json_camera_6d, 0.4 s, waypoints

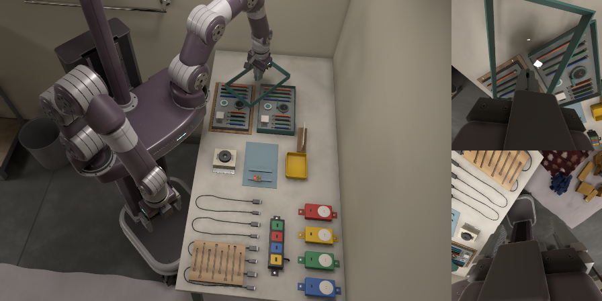R -186 194 1178, 0 54 84, -75 56 -36, 94. L 137 -312 1669, 1 54 84, 68 61 -40, 5. Base. Camera 2146, 0 -54 -84
{"right": {"position": [-0.186, 0.194, 1.178], "rotation": [0.665, 0.627, -0.405, -0.746, 0.559, -0.361], "gripper": 0.094}, "left": {"position": [0.137, -0.312, 1.669], "rotation": [0.733, -0.576, 0.361, 0.680, 0.615, -0.399], "gripper": 0.005}, "base": [0.000, 0.000, 0.000]}

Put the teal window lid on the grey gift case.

{"right": {"position": [-0.186, 0.194, 1.178], "rotation": [0.665, 0.628, -0.404, -0.747, 0.560, -0.359], "gripper": 0.094}, "left": {"position": [0.054, -0.249, 1.628], "rotation": [0.266, -0.809, 0.525, 0.964, 0.221, -0.148], "gripper": 0.000}, "base": [0.000, 0.000, 0.000]}
